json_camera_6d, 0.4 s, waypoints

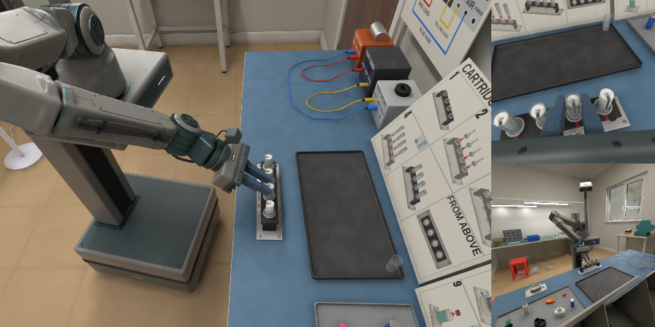R 48 49 697, 81 48 32, -19 75 -64, 20. Base. Camera 652, -4 -65 -76
{"arm": {"position": [0.048, 0.049, 0.697], "rotation": [0.551, -0.456, -0.699, -0.191, 0.746, -0.638], "gripper": 0.020}, "base": [0.000, 0.000, 0.000]}

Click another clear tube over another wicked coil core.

{"arm": {"position": [0.048, 0.051, 0.698], "rotation": [0.550, -0.457, -0.699, -0.191, 0.746, -0.638], "gripper": 0.000}, "base": [0.000, 0.000, -0.001]}
